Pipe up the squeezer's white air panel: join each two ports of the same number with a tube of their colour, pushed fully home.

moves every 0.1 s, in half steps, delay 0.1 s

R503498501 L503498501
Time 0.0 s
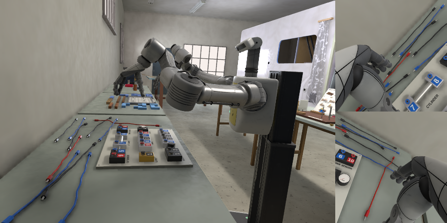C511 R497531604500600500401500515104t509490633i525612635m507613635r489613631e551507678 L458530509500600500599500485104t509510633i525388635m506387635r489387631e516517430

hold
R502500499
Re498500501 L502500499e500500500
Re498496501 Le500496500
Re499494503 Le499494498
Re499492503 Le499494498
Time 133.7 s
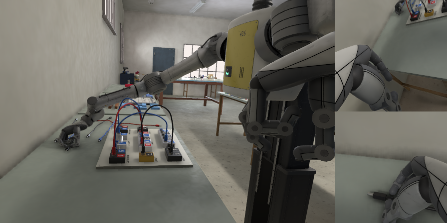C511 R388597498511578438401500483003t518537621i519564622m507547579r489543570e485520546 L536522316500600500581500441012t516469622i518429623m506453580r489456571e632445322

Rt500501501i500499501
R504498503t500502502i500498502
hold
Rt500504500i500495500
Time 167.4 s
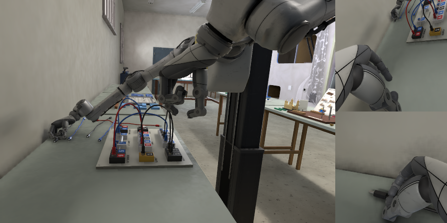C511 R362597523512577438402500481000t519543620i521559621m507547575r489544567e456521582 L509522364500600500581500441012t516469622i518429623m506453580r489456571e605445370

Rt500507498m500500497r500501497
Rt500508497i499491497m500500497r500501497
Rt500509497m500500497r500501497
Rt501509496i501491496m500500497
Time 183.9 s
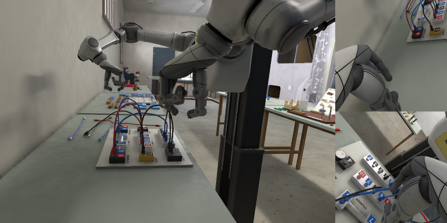C511 R434531523508598483593499537013t516530622i518571624m506547580r489543571e443451588 L509522364500600500581500441012t516469622i518429623m506453580r489456571e605446370

R405574534506428508500
R415590541507432510500
R426600544508438512500
R435604544506444512500
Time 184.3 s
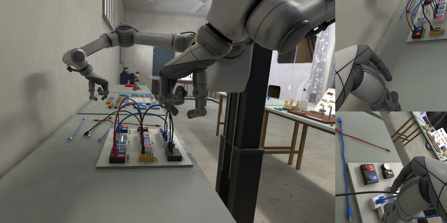C511 R414546530512599491561500579013t516530622i518571624m506547580r489543571e439459572 L509523364500600500581500441012t516469622i518429623m506453580r489456571e605446370

R443604542505448513500
R451596536504456512500
R462586531503462510500
R472576525501470511500
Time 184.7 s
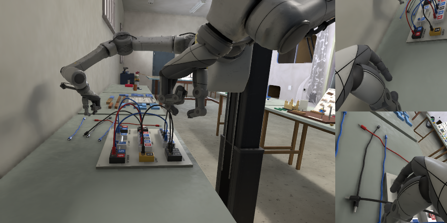C511 R401568539508600498528500596013t516530622i518571624m506547580r489543571e439470566 L509522364500600500581500441012t516469622i518429623m506453580r489456571e605446370

R482566518500478509500
R488552513501484506500
R497540508
R502526504499496503500
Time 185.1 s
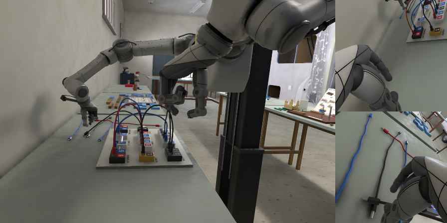C511 R396583543504600500511500599013t516530622i518571624m506547580r489543571e439479564 L509522364500600500581500441012t516469622i518429623m506453580r489456571e605446370

hold
hold
hold
R501498502
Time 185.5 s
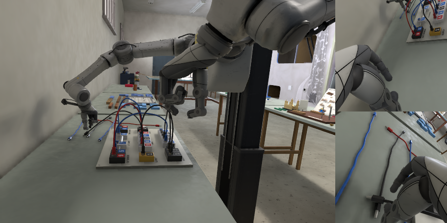C511 R396586543504600500509500600013t516530622i518571624m506547580r489543571e439481564 L509522364500600500581500441012t516469622i518429623m506453580r489456571e605446370

R501500502
R502506499499500494500
R504510498500500487500
R504514500501502488500
R507516501499502494500t500501500i500498500
